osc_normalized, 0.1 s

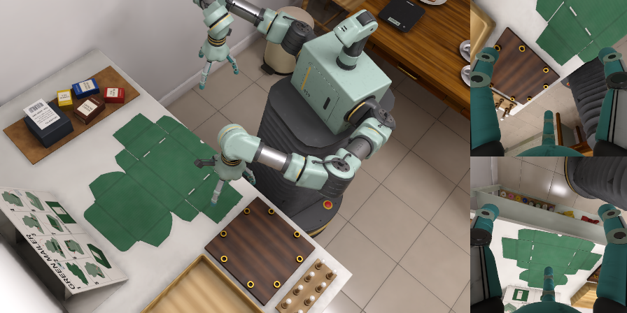R 359 -275 235, 0 0 -100, 0 100 0, 142, tips 0 -82 147, 71 41 147, -71 41 147. L 556 120 238, 0 0 -100, 0 -100 0, 142, tips 0 82 147, 71 -41 147, -71 -41 147. Base. Camera 993 580 1489, -35 -36 -86, -83 54 11

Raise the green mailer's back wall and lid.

[-0.002, 0.001, 0.001, 0.000, 0.000, 0.000, -1.00, 0.000, 0.000, 0.000, 0.000, 0.000, 0.000, 0.000, 0.000, 0.000, -0.002, 0.002, 0.001, 0.000, 0.000, 0.000, -1.00, 0.000, 0.000, 0.000, 0.000, 0.000, 0.000, 0.000, 0.000, 0.000, 0.027, 0.099, -0.019]
